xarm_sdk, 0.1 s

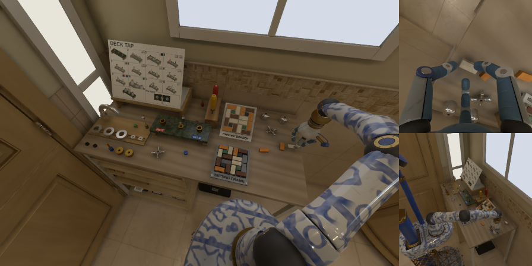R 592 -198 43, -1 1 -100, -7 100 1, 38, tips 0 -27 147, 23 14 146, -23 14 147. Base. Camera 12 170 752, 58 15 -80, 25 -97 0
arm.set_servo_cartesian([592.4, -198.2, 43.1, 179.3, -0.6, -175.8])
arm.set_gripper_position(224)
arm.move_thumb(0.0, -26.6, 146.8)
arm.move_index(22.7, 13.6, 146.4)
arm.move_middle(-23.5, 13.8, 146.8)
base.move(0.0, 0.0, 0.0)

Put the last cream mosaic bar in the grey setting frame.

arm.set_servo_cartesian([592.5, -197.5, 42.7, 179.5, -0.5, -175.8])
arm.move_thumb(0.0, -27.3, 146.8)
arm.move_index(22.7, 13.7, 146.4)
arm.move_middle(-23.7, 14.1, 146.7)
